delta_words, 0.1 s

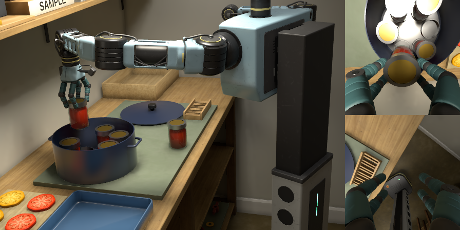R 224 567 2010, 0 100 0, 97 0 26, 60, tips 18 -38 131, 19 38 131, -19 39 131, -19 -38 131. L -369 538 1541, -1 100 0, -38 0 -92, 53, tips 19 33 130, 19 -36 131, -19 -36 131, -19 34 131. Base. Camera 777, -2 37 93, 100 6 0

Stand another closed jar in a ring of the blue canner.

R right 0 close 1t500500500i500500500m500500500r500500500 L right 1 down 58 tipaway 1 close 14t499475493i500541485m500541485r500461485
